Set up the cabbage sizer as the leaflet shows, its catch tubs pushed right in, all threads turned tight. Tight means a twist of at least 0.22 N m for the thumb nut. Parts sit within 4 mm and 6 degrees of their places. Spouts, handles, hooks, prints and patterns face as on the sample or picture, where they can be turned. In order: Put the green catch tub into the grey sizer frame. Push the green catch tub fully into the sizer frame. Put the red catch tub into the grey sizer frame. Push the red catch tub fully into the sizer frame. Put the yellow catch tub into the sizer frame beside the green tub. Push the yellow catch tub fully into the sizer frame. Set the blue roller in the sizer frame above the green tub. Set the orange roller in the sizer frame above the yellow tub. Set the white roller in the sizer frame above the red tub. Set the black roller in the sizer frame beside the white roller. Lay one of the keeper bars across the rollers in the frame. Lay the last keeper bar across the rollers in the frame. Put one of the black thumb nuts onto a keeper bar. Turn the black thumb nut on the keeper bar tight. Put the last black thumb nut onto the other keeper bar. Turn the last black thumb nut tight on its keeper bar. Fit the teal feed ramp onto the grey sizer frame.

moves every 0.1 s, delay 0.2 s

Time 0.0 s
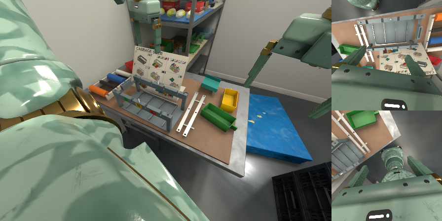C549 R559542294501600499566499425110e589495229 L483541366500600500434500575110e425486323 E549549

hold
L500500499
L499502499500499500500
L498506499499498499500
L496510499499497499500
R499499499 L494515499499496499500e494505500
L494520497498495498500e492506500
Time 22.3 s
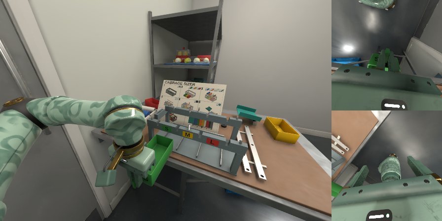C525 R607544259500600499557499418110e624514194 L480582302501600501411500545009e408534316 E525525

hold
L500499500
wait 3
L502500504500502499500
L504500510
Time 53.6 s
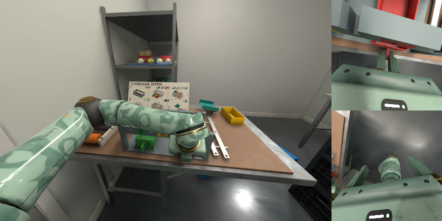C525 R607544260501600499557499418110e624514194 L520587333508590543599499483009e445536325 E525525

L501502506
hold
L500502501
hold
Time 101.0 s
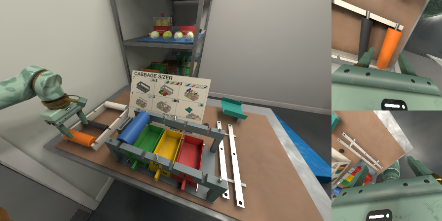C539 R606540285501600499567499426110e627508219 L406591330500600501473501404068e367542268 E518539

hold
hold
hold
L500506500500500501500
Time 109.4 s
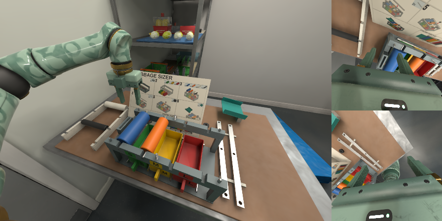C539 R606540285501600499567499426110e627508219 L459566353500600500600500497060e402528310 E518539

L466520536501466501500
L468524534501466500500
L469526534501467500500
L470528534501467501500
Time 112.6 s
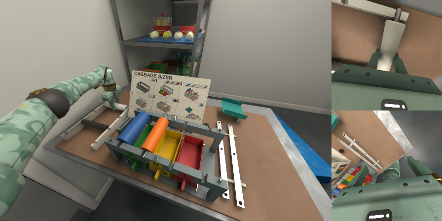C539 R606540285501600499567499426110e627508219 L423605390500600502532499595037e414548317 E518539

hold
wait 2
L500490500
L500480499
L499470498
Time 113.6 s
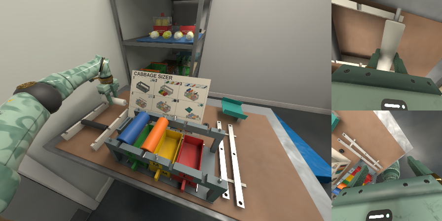C539 R606540285501600499567499426110e627508219 L422589388500600502532498595037e409540315 E518539

L504451473
L515458468
L525466465499502500500
L535478463499507500500
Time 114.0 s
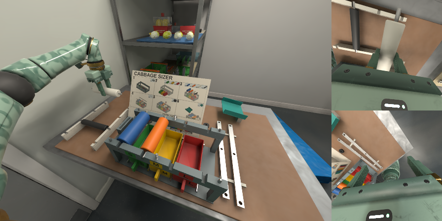C539 R606540285501600499567499426110e627508219 L424570377500600502532498595037e400531309 E518539

L541488463499512500500
L544494464500519500500
L546497465499525499500
L546499465499528499500
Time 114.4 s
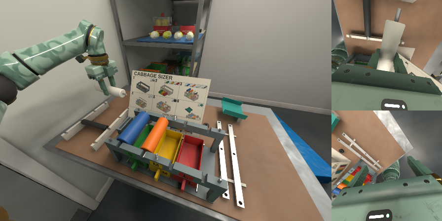C539 R606540285501600499567499426110e627508219 L441564362499600503548498588037e396529307 E518539

L546499465499528500500
L546499465500528500500
L546499465500528500500
L547499465499529499500
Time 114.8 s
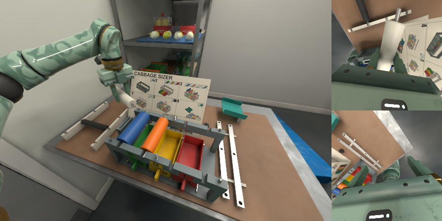C539 R606540285501600499567499426110e627508219 L463564345500600503582499557037e401529310 E518539

L547499466499529499500
L546499465499529500500
L546499465500529500500
L547499465500528499500
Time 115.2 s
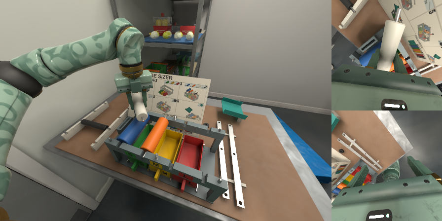C539 R606540285501600499567499426110e627508219 L483564331500600502598500518037e412527315 E518539

L547499465499528499500e542500512
L546500465499528500500
L545502466500525500500
L540506470500518499500
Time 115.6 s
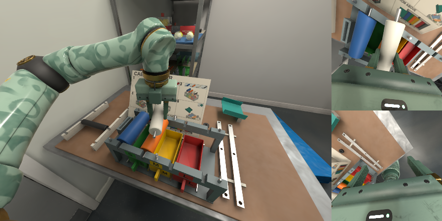C539 R606540285501600499567499426110e627508219 L500564318500600502598500482037e429526320 E518539

L531510476499511499500
L518515486499506499500
L507519494
L502516498
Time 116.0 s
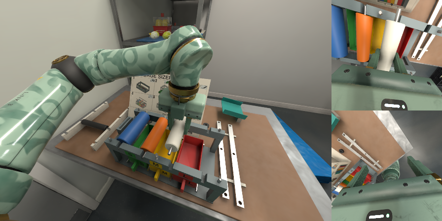C539 R606540285501600499567499426110e627508219 L513569309501600501593500464037e442528322 E518539

L500510499
L500505499
L500502499
L500500500
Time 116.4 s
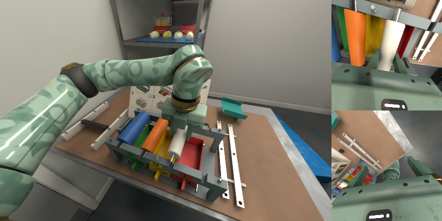C539 R606540285501600499567499426110e627508219 L513574308501600501593499463037e443532322 E518539

hold
hold
hold
L499503498
L499508497499500501500
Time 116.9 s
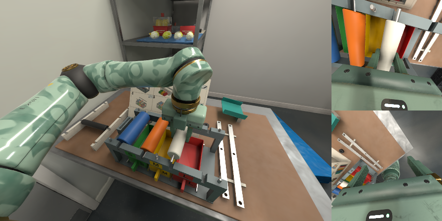C539 R606540285501600499567499426110e627508219 L514575308501600501593499463037e443532322 E518539

L499512498
L499513499
L499513499
L500512499
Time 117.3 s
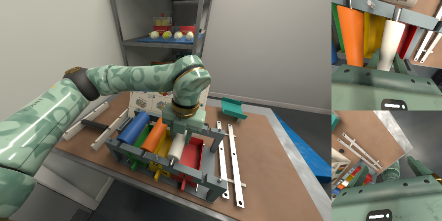C539 R606540285501600499567499426110e627508219 L513580308500600500593500464037e443535322 E518539

L500508499
L500505499500500500515
hold
hold
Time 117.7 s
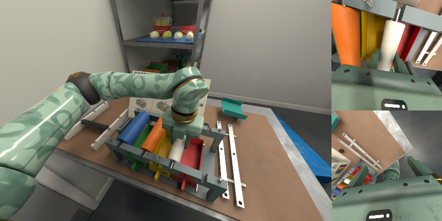C539 R606540285501600499567499426110e627508219 L513584308500600501593500464052e443538323 E518539

L500500500
hold
hold
hold
L499491499
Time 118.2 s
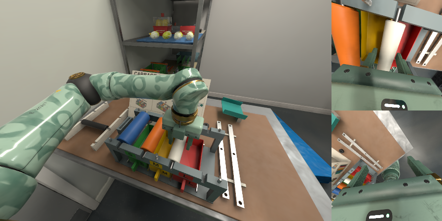C539 R606540285501600499567499426110e627508219 L513584308500600500593500464052e443538323 E518539

L498482500
L495474502
L488470504
L475474509500503500500
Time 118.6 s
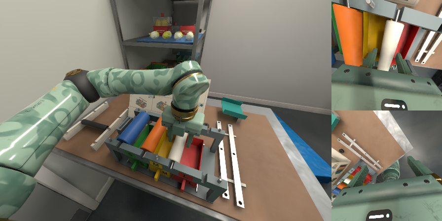C539 R606540285501600499567499426110e627508219 L512578308500600500593500464052e442534322 E518539

L462481514500507500500e462489495
L455484518500512500500e454491492
L453485518500517500500e452490488
L453485519500520500500
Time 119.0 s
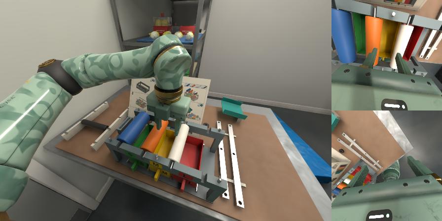C539 R606540285500600499567499426110e627508219 L498568314501600501589500454052e427528320 E518539

L452485519500521501497
L451488519500521501500
L451491519500521501500
L451497519500521500500
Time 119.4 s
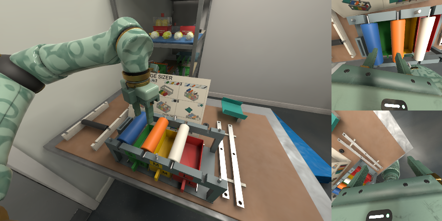C539 R606540285500600499567499426110e627508219 L477562322501600501571500430049e407524312 E518539

L451503519500521500500
L452510519500520501500
L454515519500520501500
L456521518500521501500
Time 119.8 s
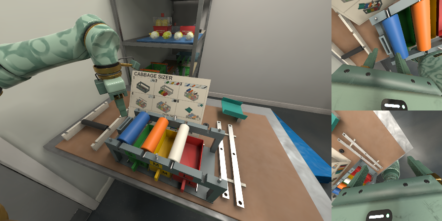C539 R606540285500600499567499426110e627508219 L454564332501600500543500410049e391525302 E518539

L457526518501521500500
L458529517501521500500
L459529516500521501500
L459529516500521501500
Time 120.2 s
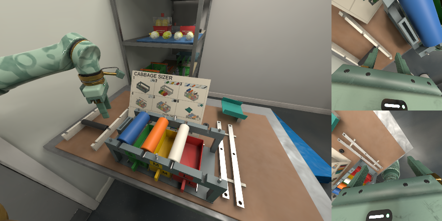C539 R606540285500600499567499426110e627508219 L438574339501600501517501401049e382532293 E518539

L459529516500520500500
L461528515501520500500
L465525514501518500500
L472519511501514500500
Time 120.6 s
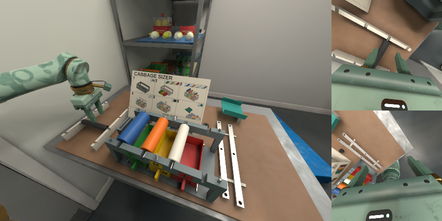C539 R606540285501600499567499426110e627508219 L420587346500600501487501401049e377537287 E518539

L480513508500510501500
L488508505500507501500
L493505503500504500500
hold
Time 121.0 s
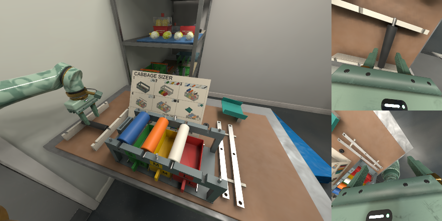C539 R606540285501600499567499426110e627508219 L411593350500600501470501405049e376538286 E518539

L499500500
hold
hold
L500508499
L500517500501500501500
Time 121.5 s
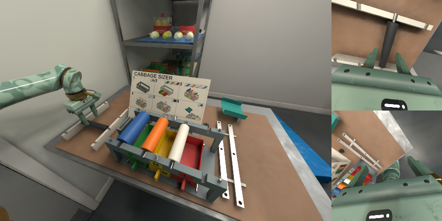C539 R606540285501600499567499426110e627508219 L410594350500600501469501405049e375538285 E518539

L500523500
L501523500500500500500
L501517500
L500509500
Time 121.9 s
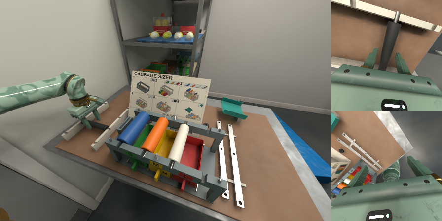C539 R606540285501600499567499426110e627508219 L410603350499600501469501405049e376540286 E518539

L500503499
L500501499
hold
L500500500500500500460
